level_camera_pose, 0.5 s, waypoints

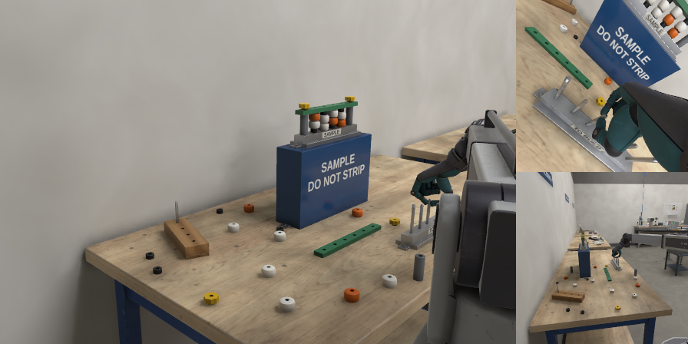R 452 446 1252, 2 100 1, -77 0 64, 0, tips 18 37 104, 20 56 104, 7 32 73, -8 29 66, -17 31 58. Base. Camera 526, 0 27 96, 100 0 0
R613612563502600501423500564000t500500500i500500500m500500500r500500500l500500500 B500500500

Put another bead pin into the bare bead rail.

Rt500495501i500504500m500500501r500500499l501500500
